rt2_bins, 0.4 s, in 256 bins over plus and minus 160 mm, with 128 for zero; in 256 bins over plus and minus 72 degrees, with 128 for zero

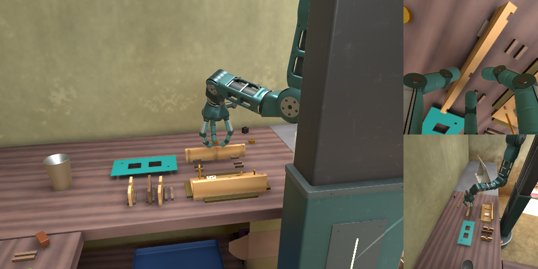R 380 192 73, 0 0 -100, -100 -1 0, 37, tips 0 -27 152, 23 13 152, -24 14 152. Base. Camera -621 358 534, 91 -11 -39, -13 -99 -3

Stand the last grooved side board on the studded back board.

0 128 128 109 128 128 128 199 128 131 128 125 126 128 130 126 128 128 128 128
